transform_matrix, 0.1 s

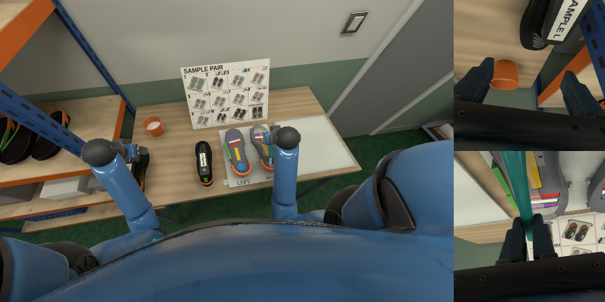R 469 -277 109, 57 -14 -81, 11 99 -9, 15. L 473 309 144, 51 12 -85, -3 99 13, 94. Base. Head -10 60. Camera 96 -12 702, 49 -9 -87, -18 -98 0
right matrix: -0.813 0.114 0.572 0.469 0.042 0.990 -0.137 -0.277 -0.581 -0.088 -0.809 0.109; gripper: 0.015
left matrix: -0.860 -0.026 0.510 0.473 0.042 0.992 0.121 0.309 -0.509 0.126 -0.852 0.144; gripper: 0.094
base: 0.000 0.000 0.000
head: -0.177 1.049

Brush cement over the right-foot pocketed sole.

right matrix: -0.786 0.287 0.547 0.462 0.188 0.955 -0.231 -0.291 -0.589 -0.079 -0.805 0.109; gripper: 0.000
left matrix: -0.860 -0.026 0.510 0.473 0.043 0.992 0.122 0.308 -0.509 0.126 -0.852 0.144
head: -0.179 1.048
